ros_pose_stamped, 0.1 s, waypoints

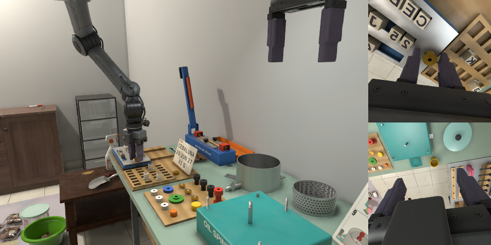R 340 -412 460, 0 0 -100, 0 -100 0, 94. L 236 307 56, 0 0 -100, 47 -88 0, 34. Base. Camera -26 -740 455, 41 88 -23, 90 -43 -2
right_pose: {position: {x: 0.3397, y: -0.4125, z: 0.4600}, orientation: {x: -1.000, y: 0.000, z: 0.000, w: 0.000}}
right_gripper: {position: 0.0940}
left_pose: {position: {x: 0.2359, y: 0.3072, z: 0.0563}, orientation: {x: 0.971, y: 0.241, z: -0.001, w: 0.000}}
left_gripper: {position: 0.0338}
base: {forward: 0.0000, left: 0.0000, turn_left: 0.000}

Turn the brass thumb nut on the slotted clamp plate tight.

right_pose: {position: {x: 0.3395, y: -0.4125, z: 0.4598}, orientation: {x: -1.000, y: 0.000, z: 0.000, w: 0.000}}
left_pose: {position: {x: 0.2361, y: 0.3069, z: 0.0560}, orientation: {x: 0.833, y: 0.554, z: -0.001, w: 0.000}}
base: {forward: 0.0001, left: -0.0004, turn_left: 0.000}
